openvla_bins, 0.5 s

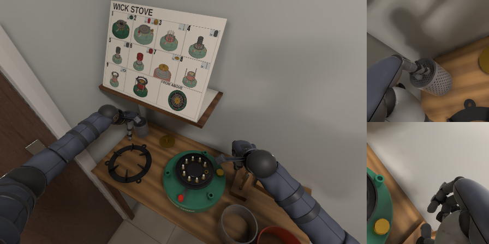R 195 145 672, 1 62 79, 7 -79 61, 8, tips 17 30 106, 18 64 108, 6 43 74, -10 40 66, -21 39 60. L -237 35 852, 0 69 72, -22 70 -68, 94, tips 15 8 124, 24 -102 126, 6 -102 126, -10 -40 66, -22 -39 60. Base. Camera 770, 0 -69 -72

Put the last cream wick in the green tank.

222 152 128 127 130 131 23 128 128 128 128 128 128 128 128 128 128 128 128 128 128 128 128 128 128 128 128 128 250 128 128 128 128 128 128 128 128 128 128 128 128 128 128 128 128 128 128
